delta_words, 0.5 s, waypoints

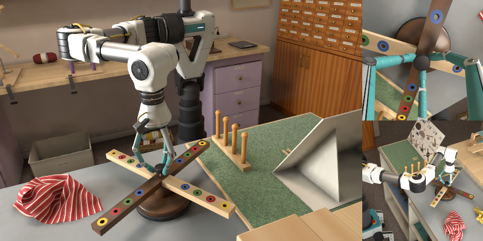R -85 470 635, 0 100 0, -64 0 77, 26, tips 0 -21 198, 17 9 198, -16 9 198. Base. Camera 588, -3 46 89, 100 6 0

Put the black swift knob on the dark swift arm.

R down 2 tipaway 0 close 14t500520494i477485490m520482490 B500501500
